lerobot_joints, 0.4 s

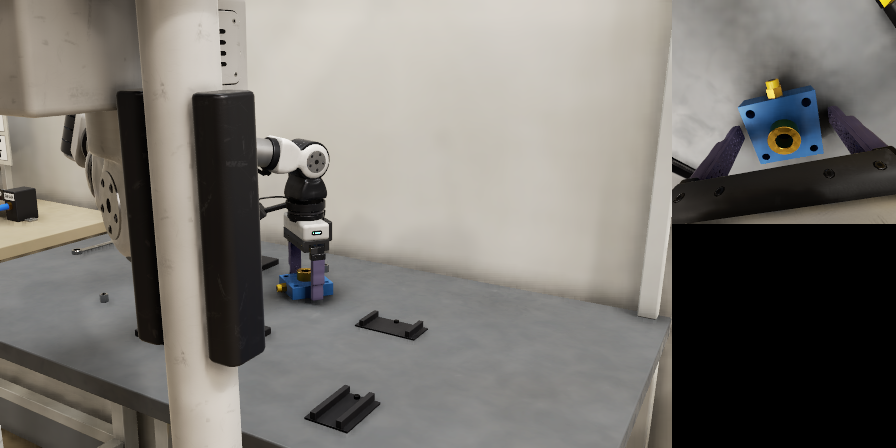R joints -65 95 102 89 85 78 13, 758 207 20, -1 0 -100, 58 81 0, 104. Torso joints 674. Base. Camera -204 -461 430, 82 52 -25, 53 -85 0
{"j1.pos": -65.4, "j2.pos": 94.7, "j3.pos": 102.3, "j4.pos": 89.5, "j5.pos": 85.0, "j6.pos": 78.1, "j7.pos": 12.5, "grip.pos": 94, "t1.pos": 673.9, "forward.pos": 0.0, "left.pos": 0.0, "turn_left.pos": 0.0}

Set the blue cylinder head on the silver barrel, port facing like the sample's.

{"j1.pos": -65.4, "j2.pos": 94.8, "j3.pos": 102.3, "j4.pos": 89.7, "j5.pos": 85.2, "j6.pos": 77.9, "j7.pos": 12.4, "grip.pos": 58, "t1.pos": 673.9, "forward.pos": 0.1, "left.pos": 0.0, "turn_left.pos": 0.0}
